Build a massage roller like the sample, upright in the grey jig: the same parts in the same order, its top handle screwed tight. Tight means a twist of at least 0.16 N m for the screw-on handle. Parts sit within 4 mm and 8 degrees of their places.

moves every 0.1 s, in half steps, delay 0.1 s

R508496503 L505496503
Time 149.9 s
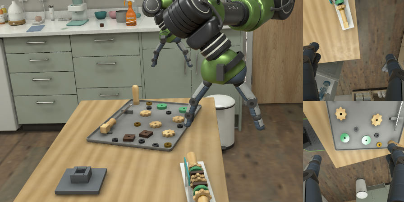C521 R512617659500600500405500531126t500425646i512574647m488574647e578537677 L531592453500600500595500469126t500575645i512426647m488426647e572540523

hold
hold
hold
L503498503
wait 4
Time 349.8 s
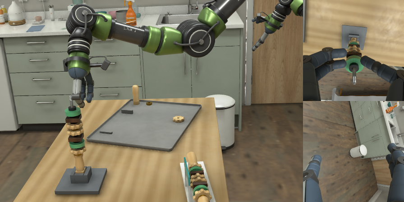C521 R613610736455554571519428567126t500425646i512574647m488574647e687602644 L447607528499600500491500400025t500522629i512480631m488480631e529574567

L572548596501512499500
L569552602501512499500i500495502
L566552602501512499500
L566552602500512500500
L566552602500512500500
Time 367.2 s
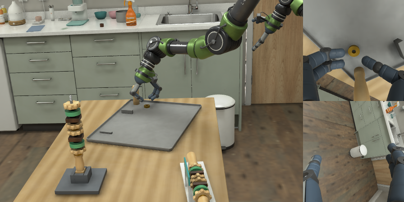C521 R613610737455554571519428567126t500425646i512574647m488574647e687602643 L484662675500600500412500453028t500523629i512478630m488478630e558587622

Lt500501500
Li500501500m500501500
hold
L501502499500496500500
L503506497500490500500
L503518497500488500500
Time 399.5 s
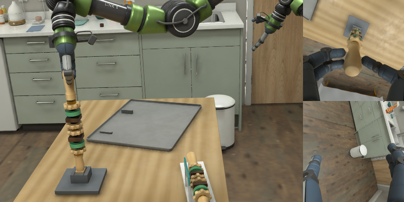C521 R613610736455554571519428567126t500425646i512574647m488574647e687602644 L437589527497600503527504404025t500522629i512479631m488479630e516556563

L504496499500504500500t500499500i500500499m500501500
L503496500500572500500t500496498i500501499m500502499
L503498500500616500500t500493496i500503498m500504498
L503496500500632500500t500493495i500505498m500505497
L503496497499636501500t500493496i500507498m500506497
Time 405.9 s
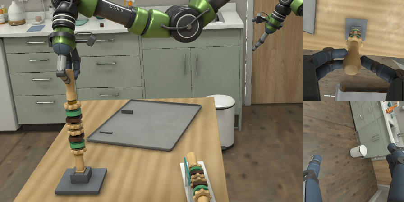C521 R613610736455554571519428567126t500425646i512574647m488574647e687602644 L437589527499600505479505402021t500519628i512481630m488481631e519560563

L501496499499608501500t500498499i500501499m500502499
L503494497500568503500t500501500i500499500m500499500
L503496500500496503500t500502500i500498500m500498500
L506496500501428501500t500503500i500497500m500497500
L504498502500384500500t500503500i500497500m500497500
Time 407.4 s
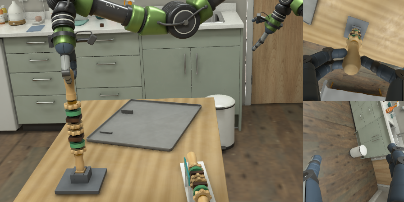C521 R613610736455554571519428567126t500425646i512574647m488574647e687602644 L437589527498600504500504400021t500519629i512481630m488480630e517557563

L503496497499632501500t500495498i500504498m500505498
L501496499500608503500t500498499i500501499m500502499
L501496499500570503500t500501500i500499500m500499500
L503496500500496503500t500502500i500498500m500498500
L506496500501428501500t500504500i500497500m500496500
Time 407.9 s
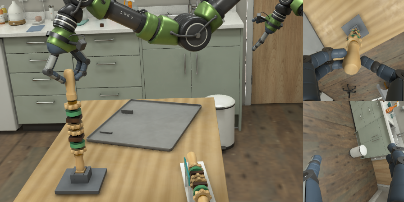C521 R613610736455554571519428567126t500425646i512574647m488574647e687602644 L437589526502600504429504430023t500520629i512480631m488480631e524566561

L506496500500384500500i500497500
L504498502500368500500m500498500
L503496500497364500500
L504496499497368500500t500497501i500504500m500504500
L506496498499392499500t500496501i500505500m500505500
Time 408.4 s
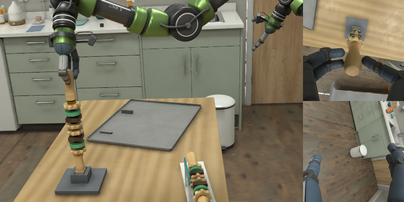C521 R613610736455554571519428567126t500425646i512574647m488574647e687602644 L437589527497600504508504400029t500523629i512477631m488477631e518559563

L506496498499430499500t500496501i500505500m500505500
L504496499500504500500t500499500i500502500m500502500
L503496500500572500500t500497498i500501499m500502499
L503498500500616500500t500494496i500503498m500504498
L504496499500632500500t500492495i500505497m500505497
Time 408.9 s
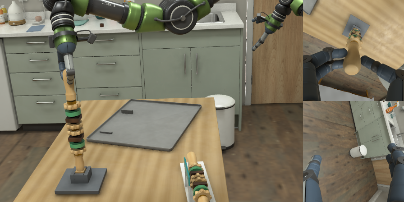C521 R613610736455554571519428567126t500425646i512574647m488574647e687602643 L437589527497600504520504402022t500520629i512481630m488480631e515554563

L503496497499636501500t500493496
L503496497499632501500t500495498i500504499m500505498
L501494499498608504500t500498500i500501500m500502500
L501494499500570503500t500501500i500499500m500499500
L504496499500496503500t500502500i500497500m500498500
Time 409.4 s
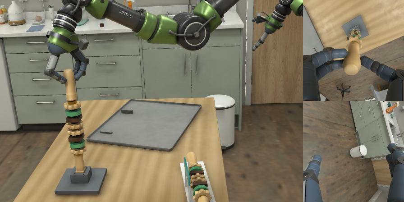C521 R613610736455554571519428567126t500425646i512574647m488574647e687602644 L437589526501600504433504426022t500520629i512481630m488480631e523566561

L506498500500428500500t500504500i500496500m500496500
L506498500500384500500
L504498502500368500500m500498500
L503496500499364501500
L504496499497368500500t500496500i500504500m500505499
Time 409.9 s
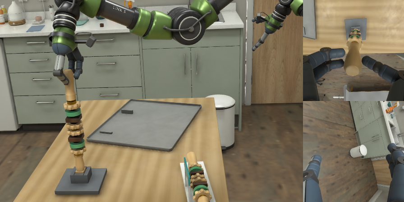C521 R613610736455554571519428567126t500425646i512574647m488574647e687602644 L437589527498600505488505401030t500524629i512477630m488476631e520562563

L506496498497392500500t500495500i500505500
L506496498499430499500t500495500i500505500m500505499
L504496499500504500500t500499500i500499500m500501500
L503496500500572500500t500498498i500501499m500502499
L503498500500616500500t500495497i500504498m500504498
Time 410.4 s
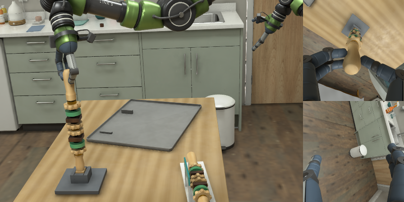C521 R613610736455554571519428567126t500425646i512574647m488574647e687602643 L437589526496600503537504407023t500520630i512480631m488480631e514551562

L503496500500632500500t500493496i500506497m500506497
L503496497499636501500i500505498
L503496497499632501500t500495498i500504499m500504499
L503496497499608501500t500499500i500501500m500501500
L501496499500570503500t500501500i500499500m500499500
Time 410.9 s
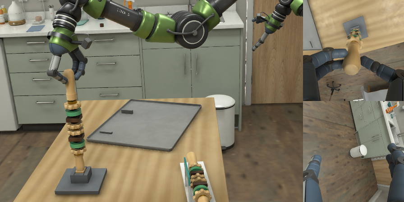C521 R613610736455554571519428567126t500425646i512574647m488574647e687602644 L437589527501600505443505418021t500519629i512481630m488480630e522565562

L503496500500496503500t500502500i500498500m500498500
L506496500501428501500t500503500i500497500m500497500
L506496500500384500500i500497500
L504498502500368500500
L503498500497364500500
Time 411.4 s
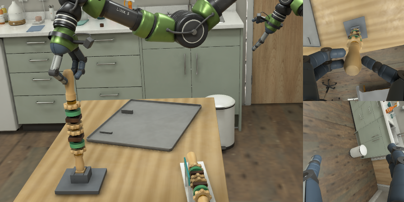C521 R613610736455554571519428567126t500425646i512574647m488574647e687602644 L437589527499600505467505406028t500523629i512478631m488477631e522564562

L504496499497368500500t500496500i500504500m500504500
L506496498497392500500i500505500m500505500
L506494498499430499500t500496500i500505500m500505500
L504496499499504499500t500499500i500500499m500501500
L503496500500572500500t500497498i500501499m500502498
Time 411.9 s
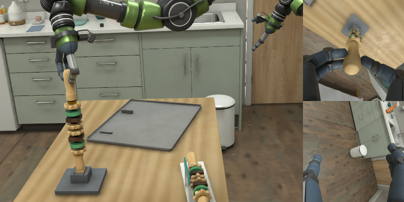C521 R613610736455554571519428567126t500425646i512574647m488574647e687602643 L437589526496600502544504411022t500520630i512481631m488480631e514551562

L503498500500616500500t500493496i500504498m500504497
L504496499500632500500t500493496i500505498m500505497
L503496497499636501500t500493497i500506498m500506498
L503496497499632501500t500495498i500504499m500504499
L501496499500608503500t500498500i500501500m500501500
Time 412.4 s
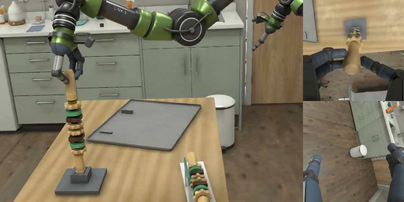C521 R613610736455554571519428567126t500425646i512574647m488574647e687602644 L437589527500600505460504408021t500519628i512481630m488480630e521563563

L501496499500578503500t500501500i500499500m500499500
L503496500500542503500t500502500i500498500m500498500
Lt500503499i500497499m500497499
hold
L504498499500502500500i500498500
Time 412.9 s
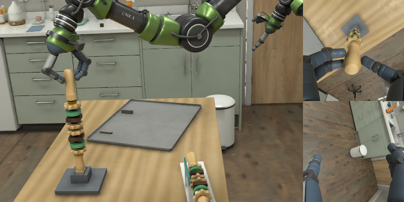C521 R613610736455554571519428567126t500425646i512574647m488574647e687602644 L437589526501600504424503435026t500522629i512479630m488478630e525567561

Lt500501500
hold
L503496500
L501496501
L501496501500492500500
L501498501500454500500
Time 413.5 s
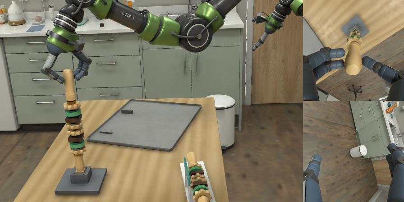C521 R613610736455554571519428567126t500425646i512574647m488574647e687602644 L437589526502600504424503436029t500523628i512477630m488477630e525567561

L503498500500410500500t500501500
L503498500500378500500
L503498500500366500500t500501501m500500501
L504496499499364501500t500501501
L504496499497368500500t500497501i500504501m500503501
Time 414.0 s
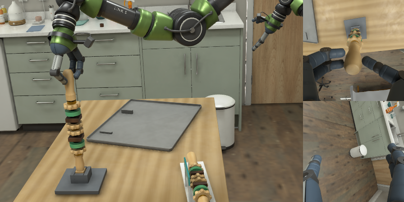C521 R613610736455554571519428567126t500425646i512574647m488574647e687602644 L436589527499600505477505403030t500524629i512477630m488477630e520561563

L504496499497392500500t500495500i500505500m500505500
L506496498499430499500t500495500i500505500m500505500
L504496499500504500500i500501500m500502500
L503496500500572500500t500498498i500501499m500502499
L503498500500618500500t500495497i500504498m500504498
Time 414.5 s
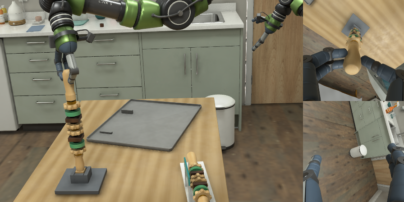C521 R613610736455554571519428567126t500425646i512574647m488574647e687602643 L437589526496600503542504409023t500520630i512481631m488480631e513551562

L503496500500632500500t500493496i500506497m500505497
L503496497499636501500
L503496497499632501500t500495497i500505498m500504498
L503496497499608501500t500499499i500502499m500501499
L503496497500568503500t500501500i500499500m500499500
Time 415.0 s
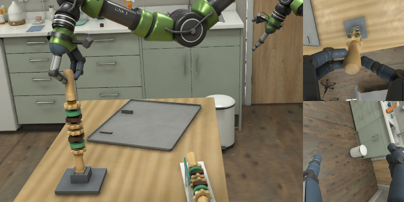C521 R613610736455554571519428567126t500425646i512574647m488574647e687602644 L436589527501600505451505413021t500519628i512481630m488481630e522564562

L503496500500496503500t500502500i500498500m500498500
L506496500501428501500t500503500i500496500m500496500
L504496502500384500500t500503500
L504498502500368500500
L504496499497364500500
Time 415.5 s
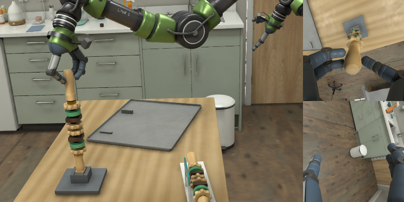C521 R613610736455554571519428567126t500425646i512574647m488574647e687602644 L437589527500600505458505409028t500523629i512478631m488478630e521564562

L504496499497368500500t500497501i500504500m500504500
L506496498497392500500t500496501i500505500m500505500
L506496498499430499500t500496500i500505500m500505500
L504496499500504500500t500498500i500501500m500502500
L501496499500572500500t500497498i500501499m500502499
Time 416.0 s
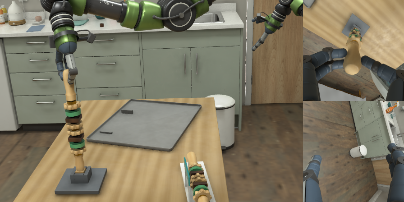C521 R613610736455554571519428567126t500425646i512574647m488574647e687602643 L437589527496600502543504410023t500521630i512481631m488480631e513551562

L503498500500618500500t500494497i500503498m500504498
L504496499500632500500t500493496i500505497m500505497
L504496499499636501500
L503496497499632501500t500495497i500505498m500504498
L501496499499608501500t500498500i500502500m500501500
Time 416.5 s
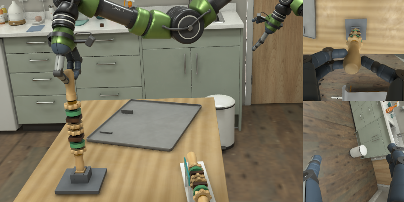C521 R613610736455554571519428567126t500425646i512574647m488574647e687602644 L437589527500600505469505405021t500519628i512481630m488481630e520562563

L501496499500568503500t500501500i500499500m500499500
L503496500500496503500t500503500i500498500m500498500
L506498500501428501500t500504500i500496500m500496500
L506498500500384500500m500497500
L503498500500368500500i500498500
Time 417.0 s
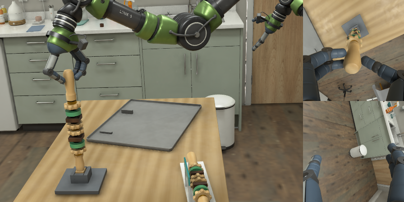C521 R613610736455554571519428567126t500425646i512574647m488574647e687602644 L437589526501600505442504419026t500522629i512479631m488479630e523565562

L503496500497364500500
L504496499497368500500t500496500i500504500m500504500
L506494498497392500500i500505500m500505500
L506494498499430499500t500496500i500505500m500505500
L504496499500504500500t500500501i500501500m500501500
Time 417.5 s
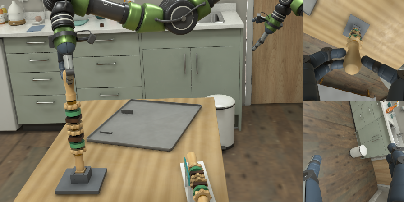C521 R613610736455554571519428567126t500425646i512574647m488574647e687602643 L436589527496600503534504406024t500521629i512480631m488480631e514553563

L503498500500572500500t500498499i500501499m500502499
L503498500500618500500t500494497i500503498m500504498
L504496499500632500500t500492495i500505497m500505497
L503496497499636501500t500493496
L503496497499632501500t500495497i500504498m500504498
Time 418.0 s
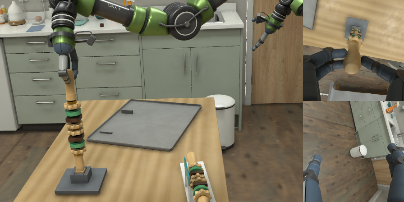C521 R613610736455554571519428567126t500425646i512574647m488574647e687602644 L436589527499600505490505401021t500519629i512481630m488481630e518560563

L501496499497608503500t500499500i500502500m500501500
L503494497500568503500t500501500i500499500m500499500
L504496499500496503500t500502500i500498500m500498500
L506496500501428501500t500504500i500496500m500496500
L504498502500384500500t500503500
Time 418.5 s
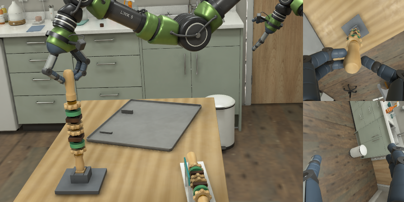C521 R613610736455554571519428567126t500425646i512574647m488574647e687602644 L436589526501600504431504428024t500521629i512480631m488480631e524566561

L503498500500368500500
L503496500497364500500
L504496499497368500500t500496500i500504500m500504500
L504496499497392500500i500505500m500505500
L506496498499430499500t500496500i500505500m500505500
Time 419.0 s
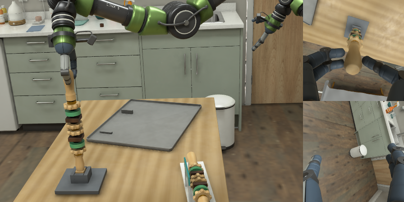C521 R613610736455554571519428567126t500425646i512574647m488574647e687602643 L436589527497600503527504404026t500522629i512479631m488479631e514553563

L504496499500504500500i500502500m500502500
L504496499500572500500t500498499i500501499m500502499
L504498499500616500500t500495497i500503498m500504498
L504496499500632500500t500493496i500505497m500505497
L503496497499636501500
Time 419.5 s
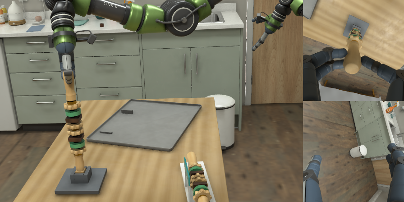C521 R613610736455554571519428567126t500425646i512574647m488574647e687602643 L436589527498600504510504401022t500520629i512481630m488481630e517557563

L501496499499632501500t500495498i500504499m500504499
L501496499499608501500t500499500i500501500m500501500
L501496499500578503500t500501500i500499500m500499500
L503496500500542503500t500503500i500498500m500498500
Lt500503500i500497500m500497500
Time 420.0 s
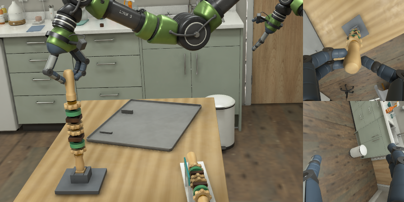C521 R613610736455554571519428567126t500425646i512574647m488574647e687602644 L436589526502600504429504429022t500520629i512480631m488481631e524566561

Lm500497500
L504498499500502500500
Lt500501500i500499500
Li500499500m500499500
L503498500501492501500
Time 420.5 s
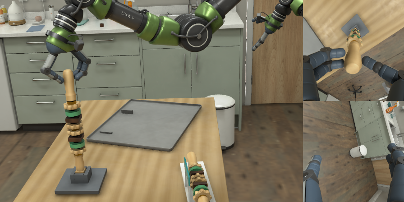C521 R613610736455554571519428567126t500425646i512574647m488574647e687602644 L436589526502600504424504436029t500523629i512478631m488477631e524567561

L504498502501452501500
L506496500500410500500t500501501
L506496500500378500500
L503496500499366499500
L503498500499364499500
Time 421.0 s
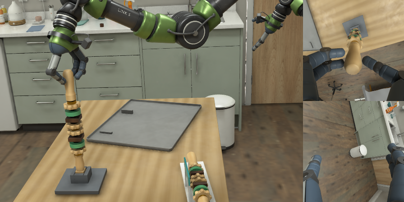C521 R613610736455554571519428567126t500425646i512574647m488574647e687602644 L437589527500600505458504409030t500525630i512477631m488477631e522564562

L504496499497368500500t500495500i500504500m500504500
L506496498497392500500i500505500m500505500
L506494498497430500500t500495500i500505500m500505500
L504496499500504500500t500499500i500500499m500501500
L503498500500572500500t500497498i500501499m500502499
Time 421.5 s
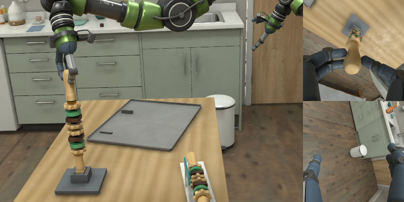C521 R613610736455554571519428567126t500425646i512574647m488574647e687602643 L437589526496600502543504410023t500521630i512481631m488480631e513551562

L503498500500618500500t500494496i500503498m500504497
L503496500500634500500t500493495i500505498m500505497
L503496497499636501500t500494497
L503496497499632501500t500495498m500504498
L501496499499608501500t500499500i500502500m500501500
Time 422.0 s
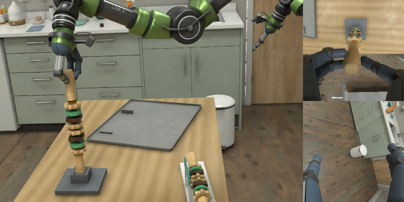C521 R613610736455554571519428567126t500425646i512574647m488574647e687602644 L437589527500600505469505405021t500519628i512481630m488481630e520562563

L501496499500570503500t500501500i500499500m500499500
L503496500500496503500t500502500i500498500m500498500
L506496500501428501500t500503500i500496500m500496500
L506496500500382500500
L504498499500366500500i500498500m500498500
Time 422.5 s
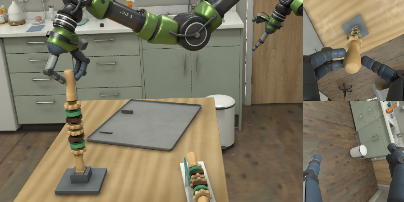C521 R613610736455554571519428567126t500425646i512574647m488574647e687602644 L437589527501600505441504419026t500522629i512479631m488479631e523565562

L504496499497364500500
L504496499497368500500t500496500i500504500m500504500
L504496499497392500500i500505500m500505500
L506496498499430499500t500496500i500505500m500505500
L504496499500504500500t500500501i500501500m500501500
